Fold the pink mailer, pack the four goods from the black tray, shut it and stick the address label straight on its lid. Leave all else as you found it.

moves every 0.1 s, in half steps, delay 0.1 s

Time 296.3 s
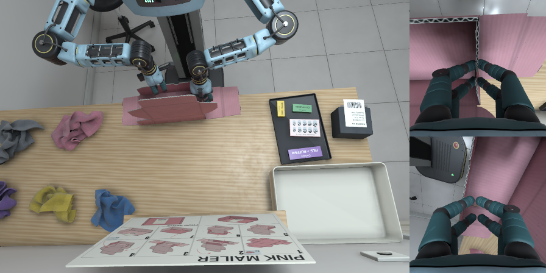C573 R437724365507600495542493410005t518487630i519507628m481509629r481488630e357666381 L483738357500598482600500502000t519505629i519492626m481493631r481505629e555677392

R420506463474428462500t500498501i500507503r500497501
R421512472471432454500
R421516477468434451500m500502501
R423516478468436446500
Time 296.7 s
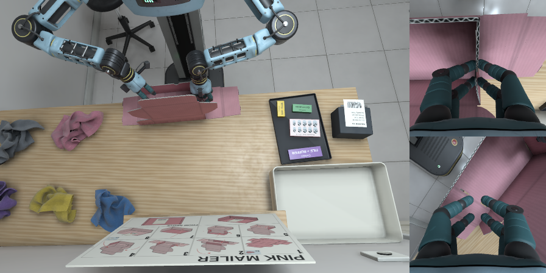C573 R424726359534593490569468435013t518485631i519514631m481514630r481486631e338664400 L483738357500598482600500502000t519505629i519492626m481493631r481505629e555677392

R423518478466438445500i500501500
R424518476466440445500
R422522469466442445500
R425524457467442443500
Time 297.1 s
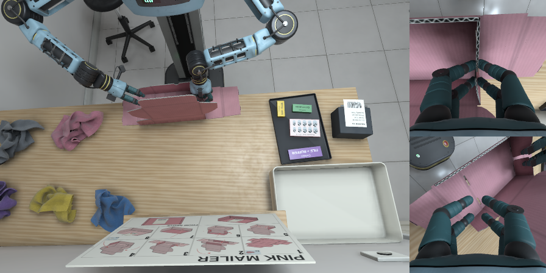C573 R413728356564577492571437468014t518485631i519515631m481515631r481485631e330662415 L483738357500598482600500502000t519505629i519492626m481493631r481505629e555677392

R430528439467444442500
R447534412471454443500e545566432
R468538386476466447500e576590401
R506542369486482455500e610608387
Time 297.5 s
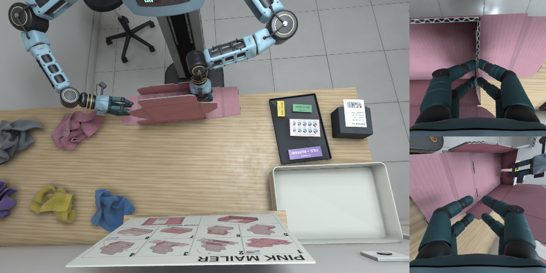C573 R403733346583555502555417495014t518485631i519515631m481515631r481485631e333667412 L483738357501598482600500502000t519505629i519492626m481493631r481505629e555677392

R540542374493492465500e637610391
R564536431500498478500e601582437
R572526499
R569514571503502497500
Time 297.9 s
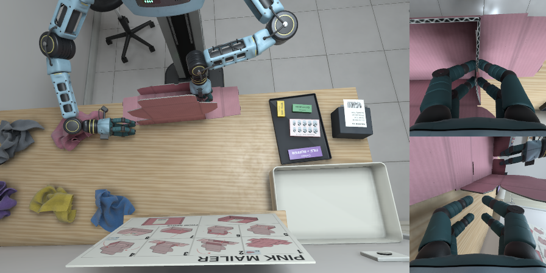C573 R408739328592538505538407501014t518485631i519515631m481515631r481485631e351684395 L483738357500598482600500502000t519505629i519492626m481493631r481505629e555677392

R568502614
R587498626500504500500
R611496609500506500500e460492551
R625496565500514500500
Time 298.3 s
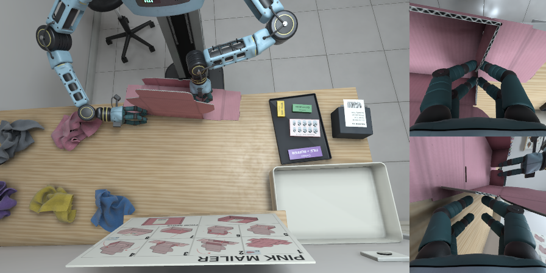C573 R420740344592538504538407500013t518485631i519514630m481515631r481485631e345686404 L483739358501598482600500501000t518505629i519493626m481493631r481505629e555677392

R621498521500520500500i500503501
R595498489500520500500i500503502 Li500532475m500542462
R567498478500516500500i500504502
R533498483
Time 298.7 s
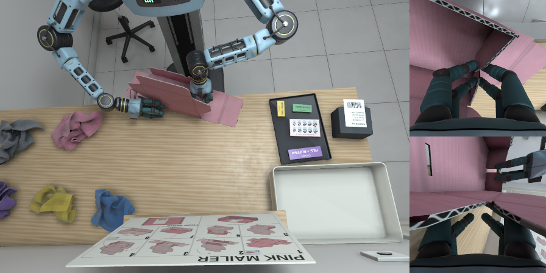C573 R439740347592538494538408495012t518485631i519513631m481515631r481485631e345688405 L483739358500598482600500500000t517506630i519493626m481492631r481505629e555677392

R503498493500502500500i500504502
R463498500498494499500i500504501
R426496502498486499500i500504501
R384496505498482499500e474476517
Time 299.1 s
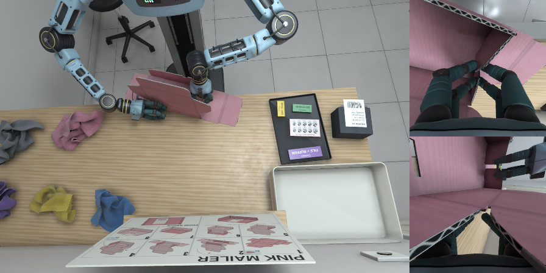C573 R435740346592538495538407496016t518485631i519517632m481515631r481485631e345688406 L483739358500598482600500501000t517506629i519493626m481493631r481505629e555677392

R357496513498480499500e468468521
R346496535498482499500i500499499e458460535
R352494561i500498499
R381496599i500497499
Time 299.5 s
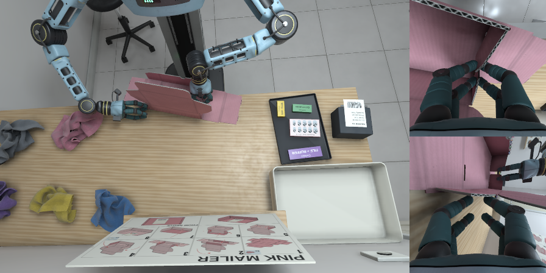C573 R412739350593538503538407501016t518485631i519517631m481515631r481485631e338681412 L483739357500598482600500501000t517505629i519493626m481493631r481505629e555677392

R415496630
R452498656498496499500
R486498663
R540504641494498500500 Lt502472480i499532475m499542463r499461466
